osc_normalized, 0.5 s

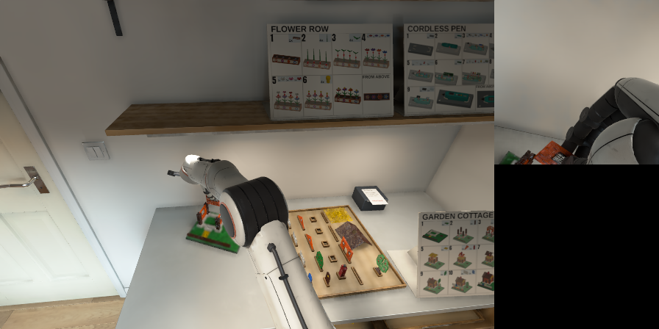R 825 231 150, 8 -2 -100, 92 -38 8, 0, tips 22 57 176, 33 75 177, 10 75 177, -15 61 79, -31 60 72. Base. Camera 32 150 823, 84 -7 -54, -9 -100 0

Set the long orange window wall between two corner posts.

[0.003, -0.010, -0.028, 0.000, 0.000, 0.000, 1.00, -0.003, -0.004, 0.006, 0.000, 0.000, 0.000, 0.000, 0.000, 0.000, 0.000, 0.000, 0.000, 0.000, 0.000, 0.000, 0.000, 0.000, 0.000]
